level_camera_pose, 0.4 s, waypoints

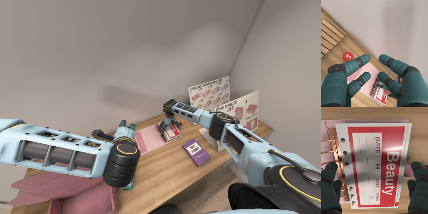R 65 656 481, 2 100 1, 90 -2 43, 112, tips 18 -71 129, 19 71 129, -19 71 129, -19 -71 129. L -155 376 259, -32 55 77, 46 -62 64, 14, tips 18 15 131, 19 -15 131, -19 -15 131, -19 15 131. Base. Camera 1484, 0 68 73, 100 0 0
R516664370502600501590498543112t500500500i500500500m500500500r500500500 L461594315468555577546438564014t500500500i500500500m500500500r500500500 B500500500

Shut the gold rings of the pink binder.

R517663371
